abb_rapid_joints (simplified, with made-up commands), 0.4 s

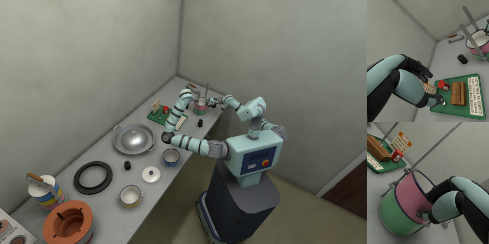R joints 67 27 -30 81 66 -57 13, 680 1 97, 31 30 -90, 63 65 43, 9, tips 13 29 105, 18 51 105, 3 51 106. L joints 66 65 5 115 118 -136 81, 523 301 322, 18 -3 -98, -97 16 -18, 37, tips 13 -14 105, 18 -64 106, 3 -64 105. Torso joints 150. Base. Camera -560 752 1312, 64 -28 -71, -32 -94 8
T_ROB_R: MoveAbsJ [66.5,26.7,-30.3,81.4,65.9,-57.2,13.3], v10, fine, tool0;
T_ROB_R: g_MoveTo 9.4;
T_ROB_R: Set_thumb [12.8,29.0,104.5];
T_ROB_R: Set_index [18.1,50.6,105.3];
T_ROB_R: Set_middle [3.2,51.3,105.9];
T_ROB_L: MoveAbsJ [66.4,64.6,5.2,114.7,118.2,-136.3,81.1], v10, fine, tool0;
T_ROB_L: g_MoveTo 37.0;
T_ROB_L: Set_thumb [12.7,-14.3,105.0];
T_ROB_L: Set_index [17.6,-64.0,105.6];
T_ROB_L: Set_middle [3.0,-63.8,105.4];
Set_torso [150.4];
Set_base [0.0,0.0,0.0];

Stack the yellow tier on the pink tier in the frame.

T_ROB_R: MoveAbsJ [68.1,27.3,-30.0,81.7,67.7,-58.9,14.1], v40, fine, tool0;
T_ROB_R: g_MoveTo 17.1;
T_ROB_R: Set_thumb [12.9,25.2,104.5];
T_ROB_R: Set_index [18.1,53.7,105.3];
T_ROB_R: Set_middle [3.2,54.3,105.5];
T_ROB_L: g_MoveTo 37.2;
T_ROB_L: Set_thumb [12.8,-14.2,105.0];
Set_base [-0.1,0.1,0.0];
